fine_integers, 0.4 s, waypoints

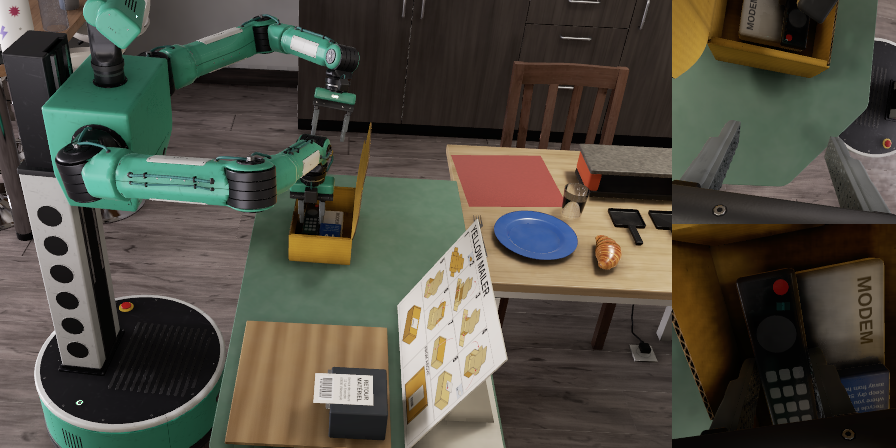R 548 11 43, 0 0 -100, 100 4 0, 39. L 565 215 183, -11 -41 -91, -99 -1 12, 70. Base. Camera 731 -1631 1208, -6 81 -58, 99 10 4
54825,1130,4285,21738,22640,53,3935,56484,21545,18316,19786,-19016,2991,6969,0,0,0

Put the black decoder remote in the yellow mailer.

54826,1118,4144,21755,22688,65,5234,56516,21559,18290,19792,-19019,2971,6969,-4,2,0
